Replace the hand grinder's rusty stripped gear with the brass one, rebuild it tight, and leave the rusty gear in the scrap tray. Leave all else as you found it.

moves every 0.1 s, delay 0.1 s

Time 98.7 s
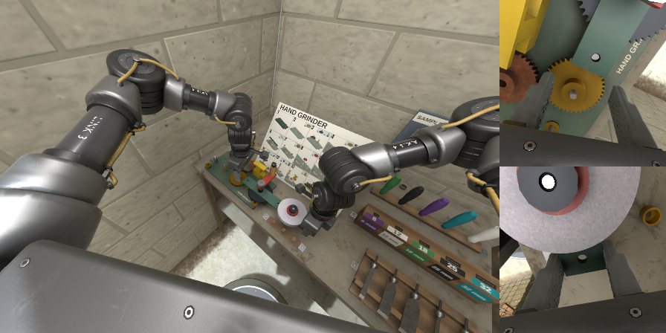C549 R551642303500600499569500573040e604545308 L495636356500600500445500416056e441539344

L514509486500514499500
L507513492500507500500
L502514497
L500511499
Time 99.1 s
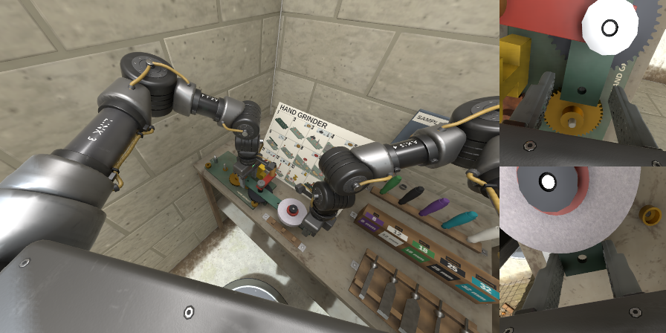C549 R551642303500600499569500573040e604545308 L500640351500600500432500427056e446540344

L500507500500500500460
L501503499500500500460
L500501499500500500460
hold
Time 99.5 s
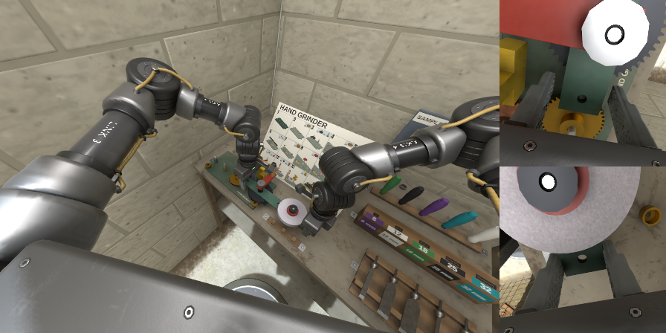C549 R551642303500600499569500573040e604545308 L500643351500600500431500427048e447543344

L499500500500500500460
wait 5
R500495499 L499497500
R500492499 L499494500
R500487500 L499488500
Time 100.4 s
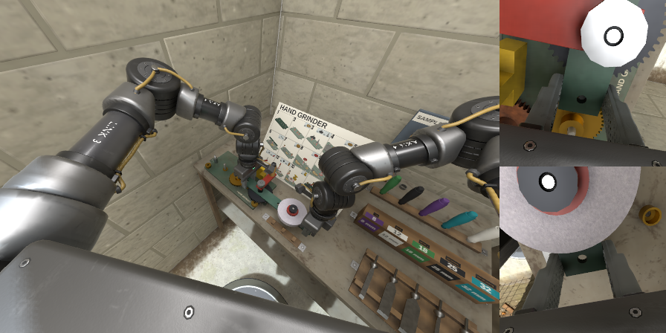C549 R551642303500600499569500573040e604545308 L500643351500600500431500427040e447543344

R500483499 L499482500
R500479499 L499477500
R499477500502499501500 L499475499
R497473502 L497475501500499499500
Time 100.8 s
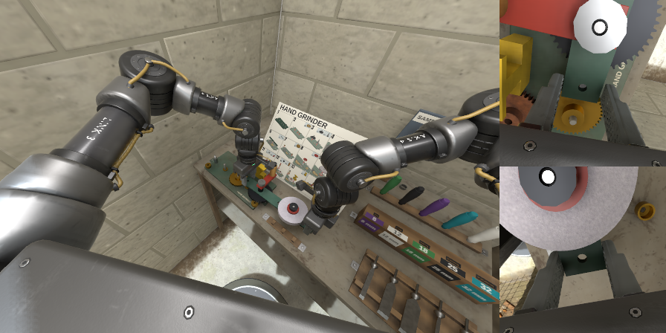C549 R551637303501600499569500573040e604540308 L500637351500600500431500427040e446538343

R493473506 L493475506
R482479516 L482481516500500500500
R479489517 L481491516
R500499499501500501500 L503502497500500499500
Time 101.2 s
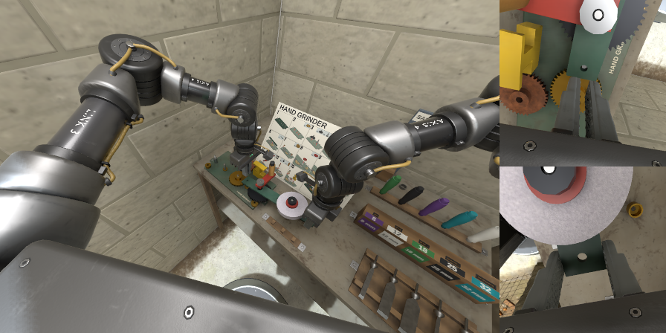C549 R549628305502600499568500573040e602533308 L496628354501600500432501427000e441532343

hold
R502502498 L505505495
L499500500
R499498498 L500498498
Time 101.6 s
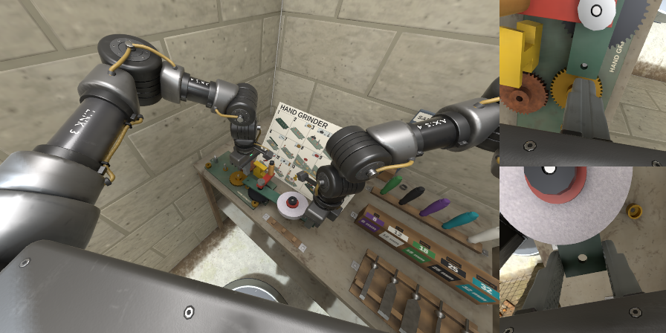C549 R550628304501600500568500573040e604533306 L498629353501600500432501427000e442533342

L500499498500500500540
R500498499 L500501500499500500540
L501502499498500499540
L501503499497500497540
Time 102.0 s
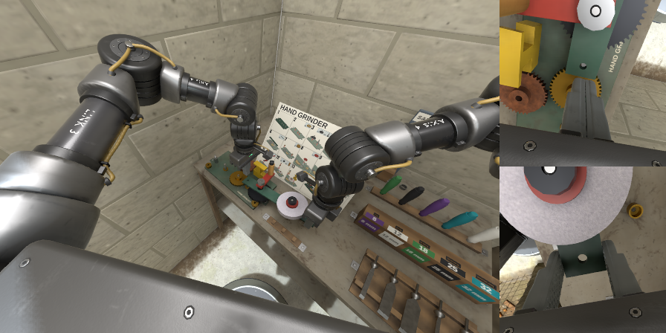C549 R550628305501600500569499573040e604534307 L498628353501600500432501427006e443533343

L500504498496500495536
R499497499 L500505498495500495500
L501506498495500494500
L501507498495500494500
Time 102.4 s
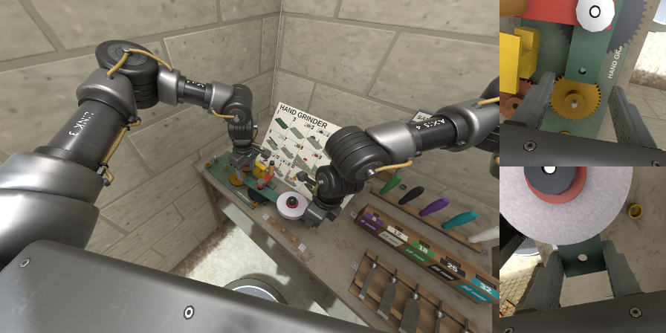C549 R550628305501600500569500573040e604534307 L498630352506600495432500427056e439535344

L502509497495500495500
L502515497496500497500
L503520497498500498500
L503521496
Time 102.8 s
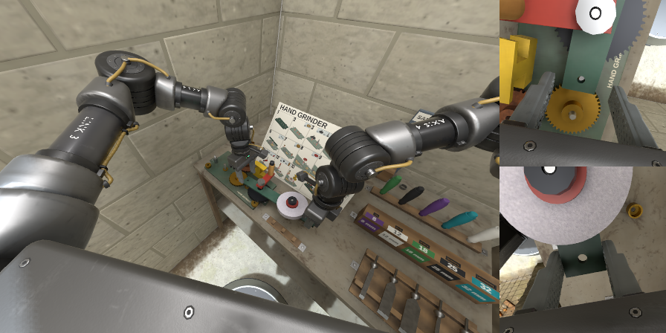C549 R550628305501600500569500573040e604534307 L499634352513598488432500427056e436540344

L503517497
L502512498
L500508499
hold
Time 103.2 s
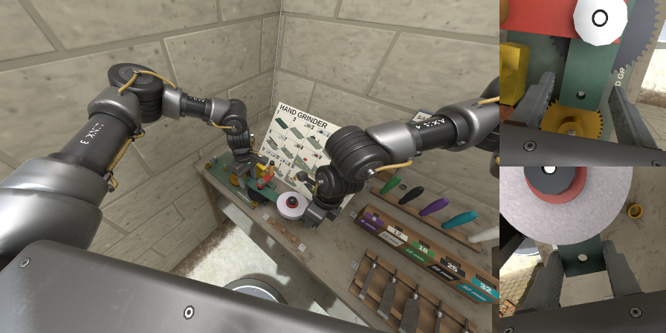C549 R550628305501600500568500573040e604534307 L500641351514598487432500427056e437545345

hold
hold
L500499499500500500460
L500500499500500500460
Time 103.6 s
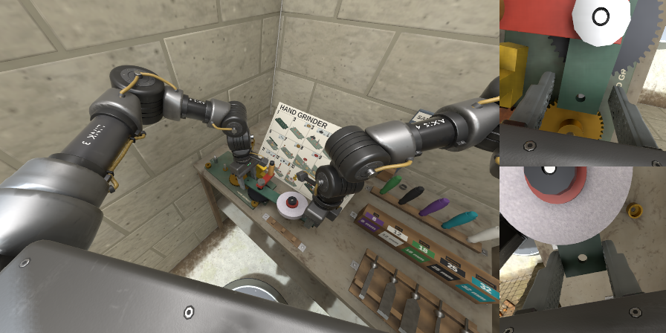C549 R550628305501600500569500573040e604534307 L500642351514598487432500427056e437546345

L500500499500500500460
L499500499500500500460
hold
hold
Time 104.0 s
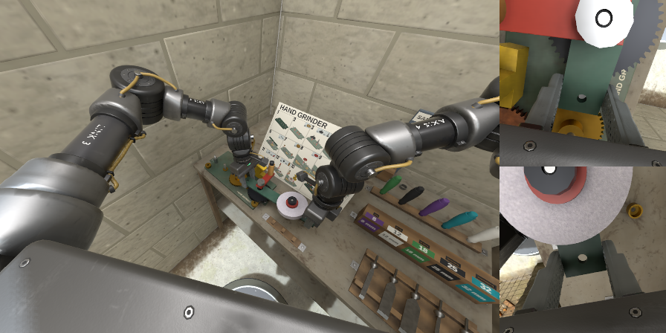C549 R549628305501600500568500573040e604534307 L500642351514598488432500427040e437546345

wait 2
R499497499500500500500 L499499499
L499498499
R500497499501500501500 L499496499501500501500
R500497499502500502500 L499493500501500502500
L499491500502500502500
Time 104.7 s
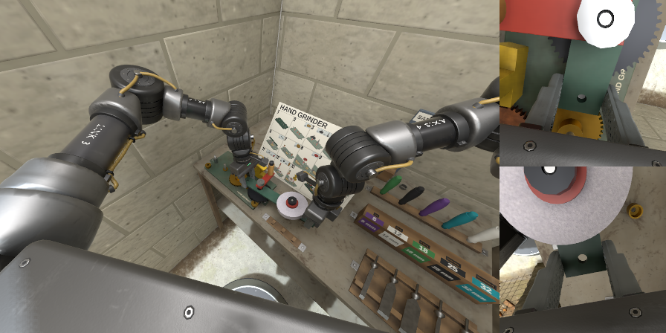C549 R550628304500600500568500573040e604534307 L500642350513598488432500427040e437546344

R500496498502500502500 L500491500502500502500
R500496498502500502500 L500491499502500502500
R500496499502500502500 L499491500502500502500
L499493500
